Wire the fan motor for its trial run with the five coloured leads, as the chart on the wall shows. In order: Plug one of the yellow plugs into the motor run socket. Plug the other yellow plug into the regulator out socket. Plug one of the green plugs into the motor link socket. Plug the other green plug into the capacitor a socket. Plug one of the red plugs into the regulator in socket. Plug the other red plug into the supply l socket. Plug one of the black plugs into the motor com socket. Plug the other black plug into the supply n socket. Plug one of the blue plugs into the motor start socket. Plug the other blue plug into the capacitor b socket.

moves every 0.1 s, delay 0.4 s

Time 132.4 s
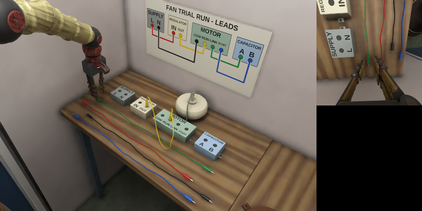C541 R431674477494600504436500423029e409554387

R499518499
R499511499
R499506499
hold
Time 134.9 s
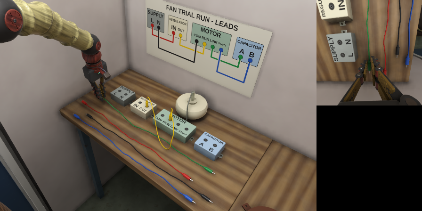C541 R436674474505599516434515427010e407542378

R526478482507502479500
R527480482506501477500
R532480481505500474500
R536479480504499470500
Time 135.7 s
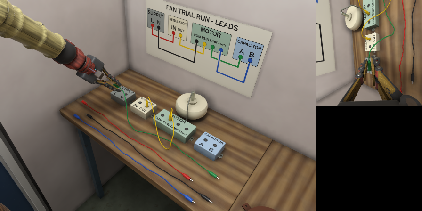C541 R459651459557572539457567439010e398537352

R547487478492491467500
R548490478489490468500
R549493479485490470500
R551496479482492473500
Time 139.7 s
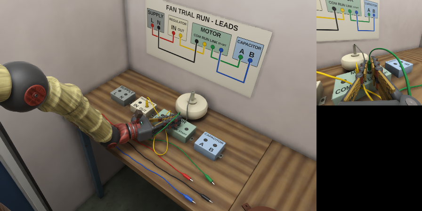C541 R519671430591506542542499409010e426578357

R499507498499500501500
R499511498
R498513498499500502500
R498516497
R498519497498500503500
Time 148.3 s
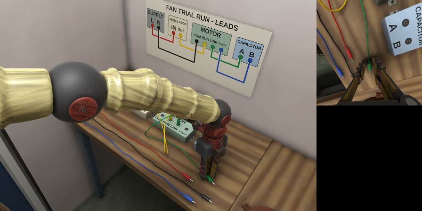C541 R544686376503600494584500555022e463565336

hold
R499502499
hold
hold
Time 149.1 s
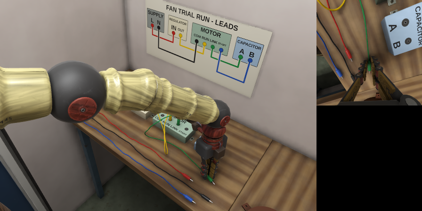C541 R545686376505600495584499555011e462565336

R499498499
R499494501501499500500
R500484506503495497500
R501476512505492492500
R501467518510487487500
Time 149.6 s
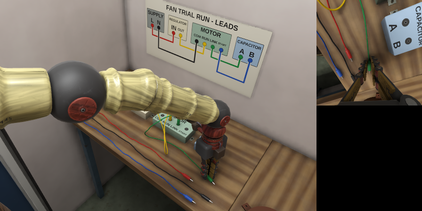C541 R545686376505600495584499555010e462565336

R501464523515484484500
R500465523521484484500
R499470521524485485500
R499477515525488489500
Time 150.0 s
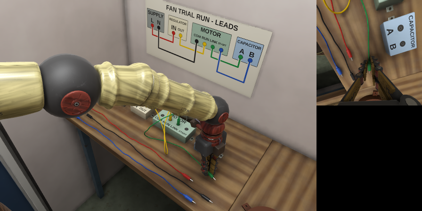C541 R545681379510600499580493559010e459560335

R500482511524492493500
R500484510525493496500
R498484512529494498500
R497484513534496500500
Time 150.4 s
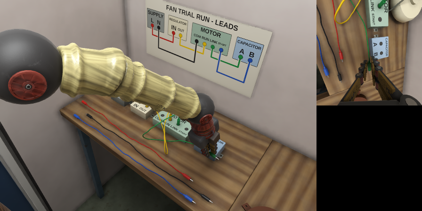C541 R544666389529590533558456568010e446547324

R498485512537499504500e505535483
R499486512537502507500
R500488511535505510500
R499491511533507513500
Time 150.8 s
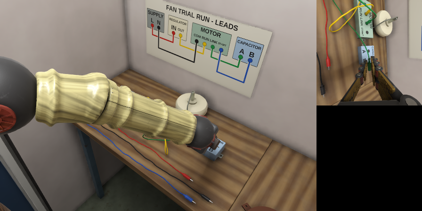C541 R544659394528570566551431552010e442559315

R499492510531509516500
R499495510528510520500
R500499510524509524500
R501503510521507528500
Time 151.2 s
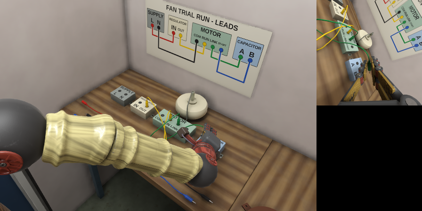C541 R543654399525535590561422513010e445571311

R502510509517504531500
R503517508513502531500
R504523507510501527500
R504526505507501522500
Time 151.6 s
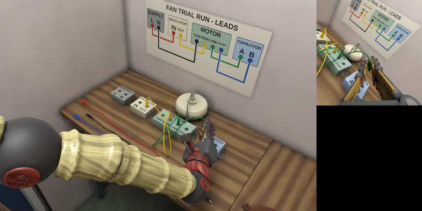C541 R543653403530510595582446479010e448578314

R503524503504500514500
R501518501502500507500
R500512500
R499507499500501501500
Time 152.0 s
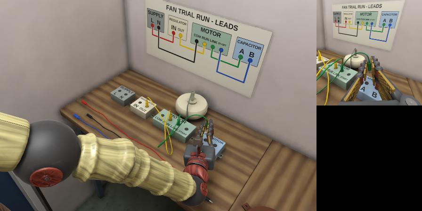C541 R545660407530506595595488471010e455584317

hold
R499501500
hold
hold
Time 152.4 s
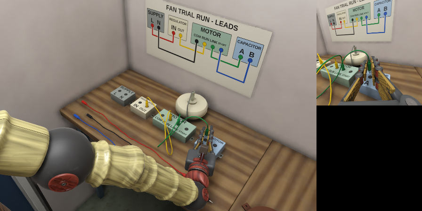C541 R546667408529506595596498471010e457588318

hold
R500502499
R500504499
R500505499
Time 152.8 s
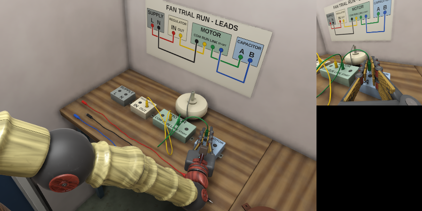C541 R546668408530507595596499471010e457589318

R499505499
R499504499
R499504500
R499505500
R498506500
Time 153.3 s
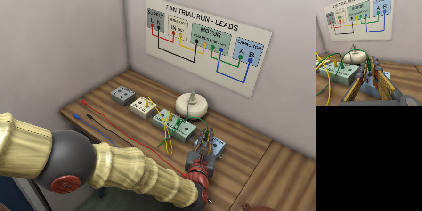C541 R547669407529507595596499471010e458590318

R498506499
R499505499
R499504500
hold
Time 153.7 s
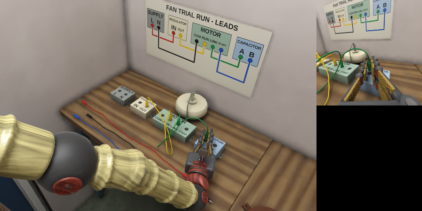C541 R547671407529507595596499471010e458592318

hold
Re512493504
Re512493503
Re511494503
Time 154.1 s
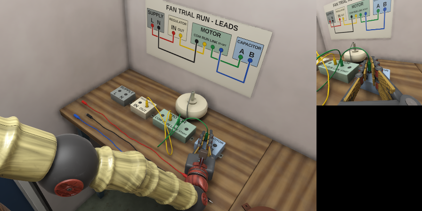C541 R547672407529506595596499471010e458592318

Re510495503
Re510495503
R499503499
R498505499
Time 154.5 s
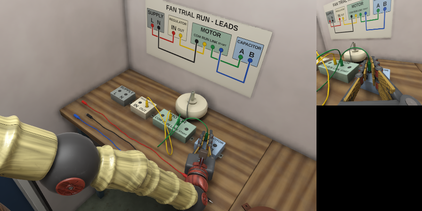C541 R547672407529507595596499471010e459592318

R498509499499500500500
R498513499498500500500
R498516499
R498518498497501501500
R497518498
R497518498e509498504
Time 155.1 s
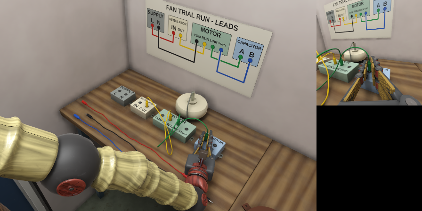C541 R547673407529506595596498471010e459593318

R497516498
hold
hold
R498509498497500502500
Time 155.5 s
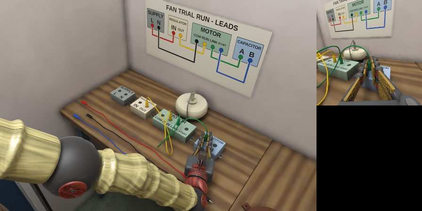C541 R547675408529506595596497471010e460595319

R498505499498500502500
R498501499499500501500
R499499499
R499498499500501500500
hold
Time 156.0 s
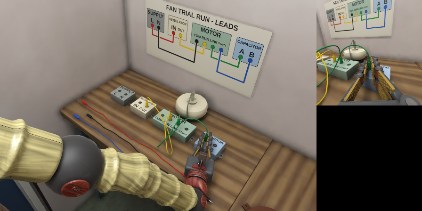C541 R547675408529506596596498471010e461594319

hold
R499498499500499500512
hold
hold
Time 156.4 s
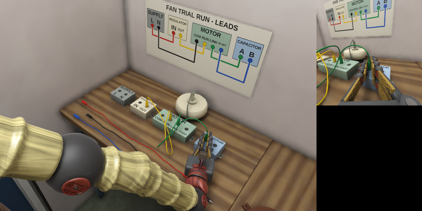C541 R547675408530507595595498470010e460593319

hold
hold
hold
hold
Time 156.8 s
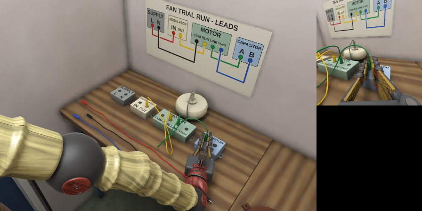C541 R547675408529507595596498471010e461593319

hold
hold
R498500497
R496500493
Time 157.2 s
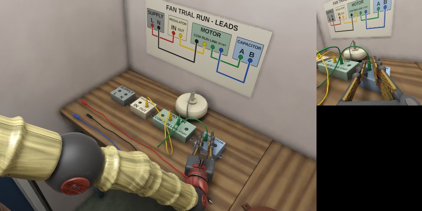C541 R547674407529507595596498471022e461592319

R494497486
R492493480499500500508
R487483477496498499500
R483472477493496498500
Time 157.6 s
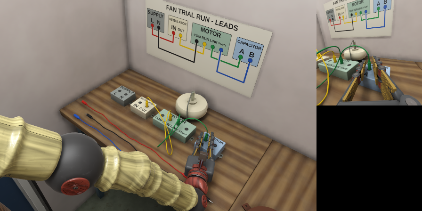C541 R546674406529507595596498471022e460592318

R479461483489494496500
R475456489485491495500
R471452494481489495500
R469452496477487495500
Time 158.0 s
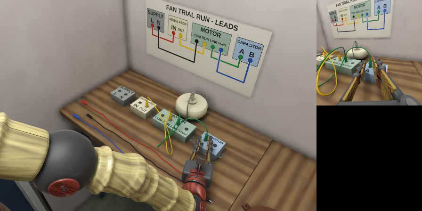C541 R542668397527511596596496473028e458581313

R468457498476486494500
R470464498475485494500
R473474498475485495500
R477480497475486495500
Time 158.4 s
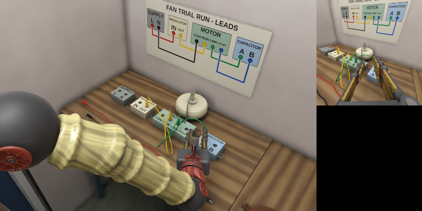C541 R530649394517533593598484488030e447554310

R480490495475486495500
R484497494475485494500
R490507492476485494500
R494514491476486494500
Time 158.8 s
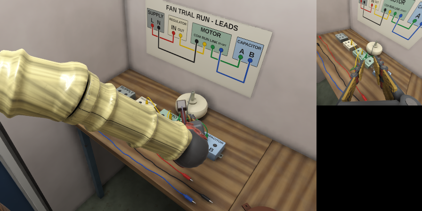C541 R519638392504562578596476514030e437533311

R499522488475486494500
R503528486475486494500
R508536484475486494500
R511542483476487493500
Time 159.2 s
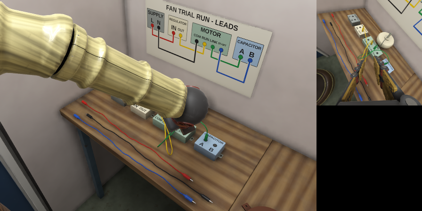C541 R515640389498585553588477541030e436526316

R514547482477488493500
R514549483479488494500
R513543486484491495500
R509535491489494496500
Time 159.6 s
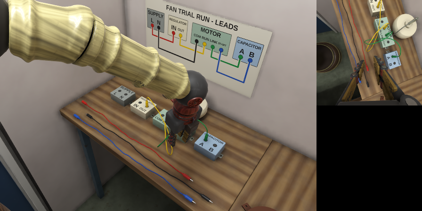C541 R518654383499598521576488563030e442530325

R505522495494497497500
R501512498
R500505499
R499502499500499499500
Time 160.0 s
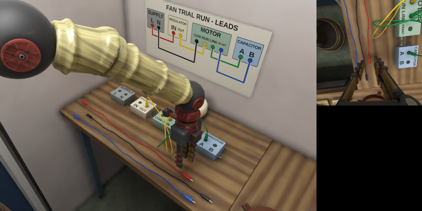C541 R523671377504600498567499574030e449541334

hold
R499500500
R500500500500500500490
R500505501501500500500
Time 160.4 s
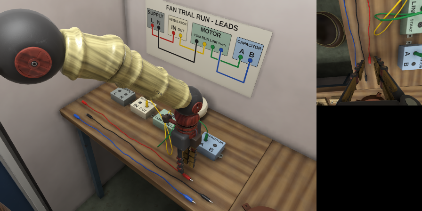C541 R524674377505600496566500575030e450543335

R501511501501500501500
R501516501502500502500
R501516501502500502500
R500515500
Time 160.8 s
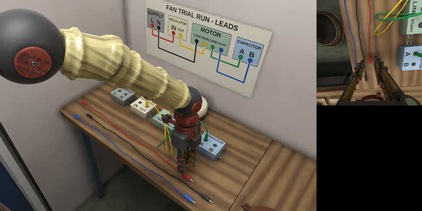C541 R524675377506600496566499575030e450543335

R499513499
R500511499
R499509499500500500496
R499508498
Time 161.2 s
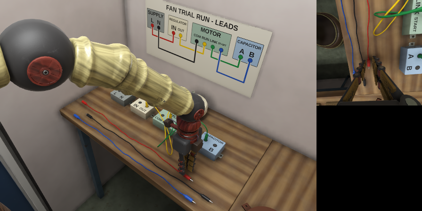C541 R524681378503600498566500575020e453548336

R498508498
R498506498
R499503499
R499501499500500500484
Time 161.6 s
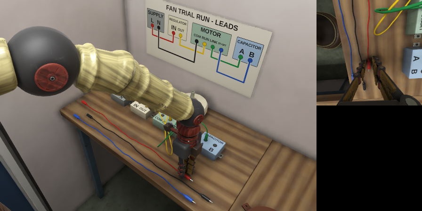C541 R524685377503600498566500575020e453550336

hold
hold
hold
hold
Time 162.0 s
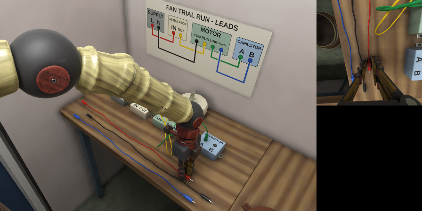C541 R524686377503600498566500575015e454551336

hold
hold
hold
R500498500
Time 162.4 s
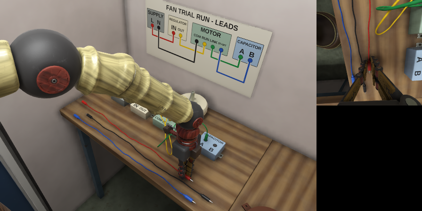C541 R524686377503600498566500575010e454551336

R499493501501499499500
R498483505503498497500
R495473511506498495500
R491461521511496491500
R486455529516495488500
R483455535521495487500
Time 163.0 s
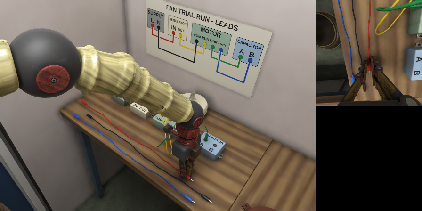C541 R524685377504600499565499576010e452548335

R482460536524495489500
R484468534525496491500
R485474531525498494500
R485478530525499496500
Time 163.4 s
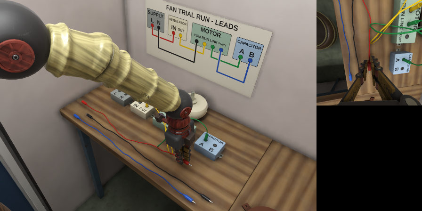C541 R521671385515598513560480578010e443537332

R486482528524499498500
R487485526523500499500e482524487
R488487524522500500500e493512495
R487487527523501501500
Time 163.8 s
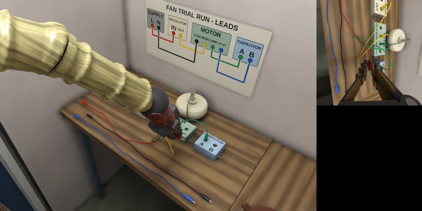C541 R513656401526583549551445566010e425535321

R484487532526503503500
R482487536529505505500
R481486540531506507500
R479487543532508510500
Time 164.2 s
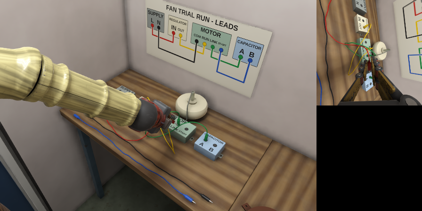C541 R507649412527564572551427546010e420541317

R478489545531509513500
R478492546529510516500
R478495547525508521500
R478498548522505524500
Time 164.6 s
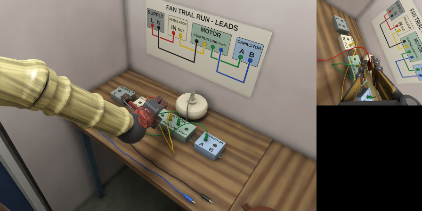C541 R500643427529535589560421511010e422546323

R479502548519501527500
R480509546515498529500
R482518541512495529500
R485527533509493526500
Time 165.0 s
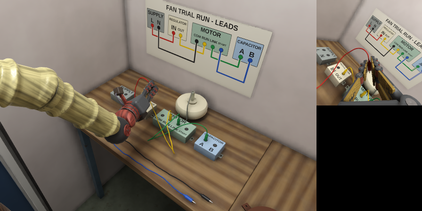C541 R491640446535509593578442476010e421555335

R490538520507494519500
R493542508504496512500
R494541496502497506500
R496533489
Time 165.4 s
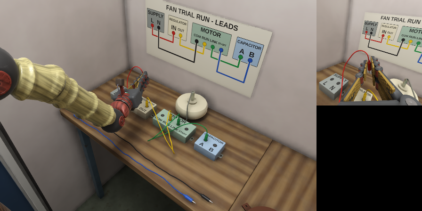C541 R484644463531504595593477471010e422561344

R497525487
R497516489
R498510493
R499505496
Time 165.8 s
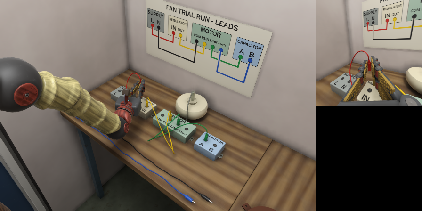C541 R480662467523504597597498477010e427576351

R500503498
R500501499
hold
hold
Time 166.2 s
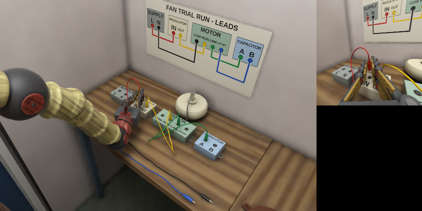C541 R479668464523504597597498477010e428579351

hold
hold
hold
R500500498
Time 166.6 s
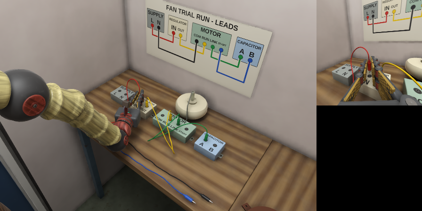C541 R479668464523504597597498477010e428579351

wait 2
R500501497
R499503496
R499505497
R500505498
R500504499
R500504499
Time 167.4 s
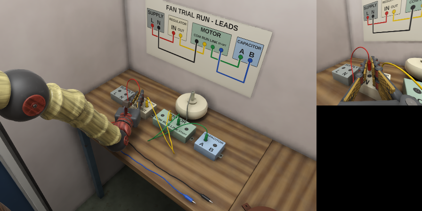C541 R479669463523504597597498477010e428579351

R500504499
R500505499
R500505498
R500506498
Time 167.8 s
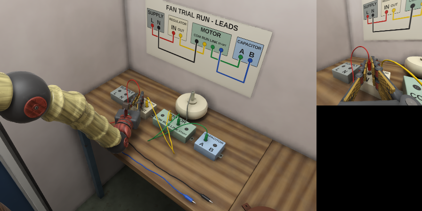C541 R479670463523504597597498477010e428581351

hold
hold
hold
R500505498
